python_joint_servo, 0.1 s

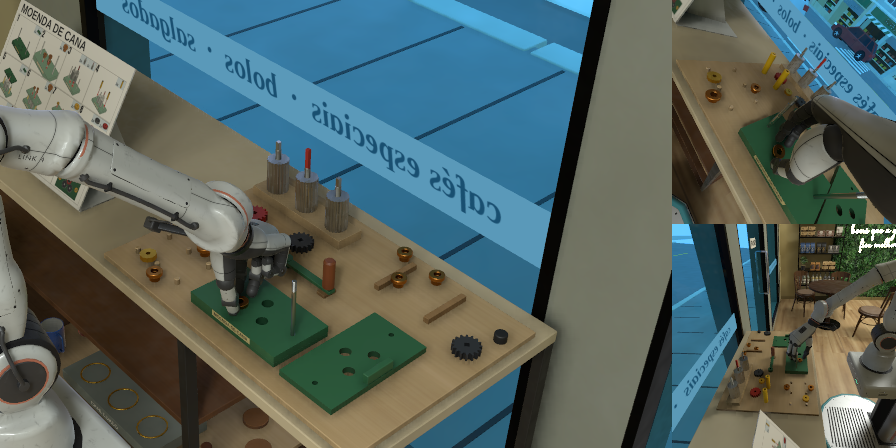R joints 10 -9 139 44 35 -91, 489 33 60, 1 2 -100, 87 49 2, 32, tips 21 40 177, 34 93 178, 8 94 178, -14 58 83, -32 59 75. Torso joints 506. Base. Camera -379 -1063 1176, 58 58 -57, 73 -68 5
arm.servo_j([0.175, -0.153, 2.421, 0.774, 0.607, -1.587])
arm.gripper.move(0.032)
arm.move_thumb(0.021, 0.040, 0.177)
arm.move_index(0.034, 0.093, 0.178)
arm.move_middle(0.008, 0.094, 0.178)
arm.move_ring(-0.014, 0.058, 0.083)
arm.move_little(-0.032, 0.059, 0.075)
torso.move(0.506)
base.move(0.000, 0.000, 0.000)

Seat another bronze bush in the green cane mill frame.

arm.servo_j([0.173, -0.181, 2.408, 0.712, 0.635, -1.530])
arm.gripper.move(0.039)
arm.move_thumb(0.021, 0.036, 0.177)
arm.move_index(0.034, 0.097, 0.178)
arm.move_middle(0.008, 0.098, 0.178)
arm.move_ring(-0.014, 0.058, 0.088)
arm.move_little(-0.031, 0.056, 0.082)
